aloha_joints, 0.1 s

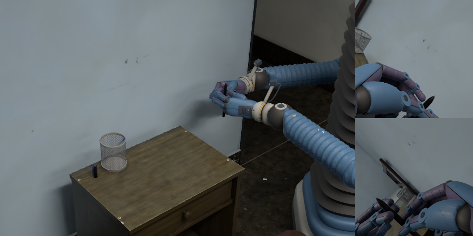R joints 0 14 -18 101 101 -29 1, 589 -9 584, 9 100 1, 100 -9 0, 6, tips 15 32 144, 24 53 143, 6 53 142, -10 36 58. L joints 17 38 -54 114 -52 -26 169, 588 0 623, 38 -91 -13, -92 -39 -1, 19, tips 15 -25 144, 24 -60 142, 6 -59 142, -8 -32 71. Torso joints 272. Camera 627 1659 1560, 6 -84 -54, -100 -9 2
[0.293, 0.661, -0.944, 1.981, -0.910, -0.460, 2.953, 0.17, 0.015, -0.025, 0.144, 0.024, -0.060, 0.142, 0.006, -0.059, 0.142, -0.008, -0.032, 0.071, 0.006, 0.249, -0.307, 1.763, 1.765, -0.498, 0.017, 0.05, 0.015, 0.032, 0.144, 0.024, 0.053, 0.143, 0.006, 0.053, 0.142, -0.010, 0.036, 0.058, 0.272]

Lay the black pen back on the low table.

[0.117, 0.520, -0.728, 1.942, -1.070, -0.309, 3.000, 0.17, 0.015, -0.024, 0.144, 0.024, -0.059, 0.142, 0.006, -0.059, 0.142, -0.008, -0.032, 0.071, 0.005, 0.248, -0.307, 1.762, 1.766, -0.498, 0.016, 0.00, 0.017, 0.047, 0.143, 0.022, 0.043, 0.138, 0.005, 0.045, 0.138, -0.010, 0.036, 0.058, 0.272]
